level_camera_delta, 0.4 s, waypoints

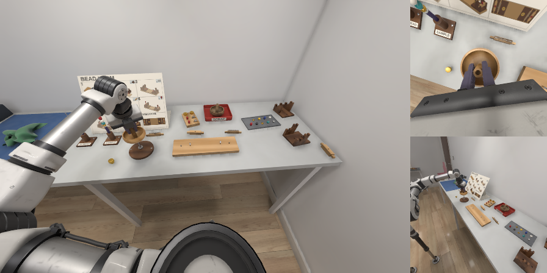R -316 387 448, -20 94 29, 82 -1 58, 17. Camera 520, 0 69 72, 100 0 0

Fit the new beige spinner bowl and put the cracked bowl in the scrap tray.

R500553500500500500491
